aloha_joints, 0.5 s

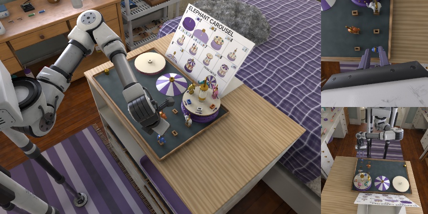R joints -39 107 91 136 99 87 -117, 609 -142 119, 36 11 -93, 31 -95 0, 24. Torso joints 681. Base. Camera 364 -550 858, 32 53 -79, 86 -51 0
[-0.672, 1.875, 1.583, 2.372, 1.720, 1.511, -2.038, 0.22, 0.681, 0.000, 0.000, 0.000]

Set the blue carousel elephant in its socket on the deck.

[-0.651, 1.845, 1.659, 2.376, 1.792, 1.490, -2.069, 0.22, 0.681, 0.000, 0.000, 0.000]
